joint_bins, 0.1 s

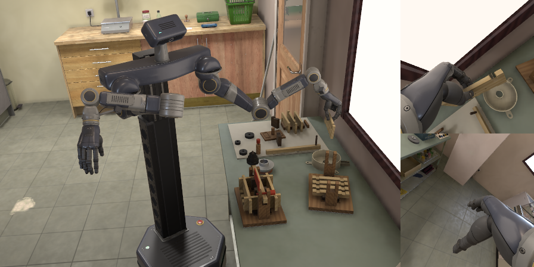R joints -11 106 65 121 -80 -96 -78, 322 -439 1151, 0 0 -100, 85 -53 0, 96, tips 15 -12 123, 21 106 124, 4 106 125, -13 107 122, -28 104 102. L joints 61 59 -10 63 11 -89 4, 434 681 1018, 0 -10 -99, -59 -80 8, 6, tips 15 -36 124, 23 -56 126, 7 -57 125, -11 -42 56, -22 -42 51. Torso joints 610. Base. Camera 1590 -725 1908, -76 44 -48, 53 85 -7

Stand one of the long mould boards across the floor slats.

128 128 128 128 128 128 128 255 128 128 128 128 128 128 128 128 128 128 128 128 128 128 128 119 132 127 123 126 131 135 0 128 128 128 128 128 128 128 128 128 128 128 128 128 128 128 128 128 128 128
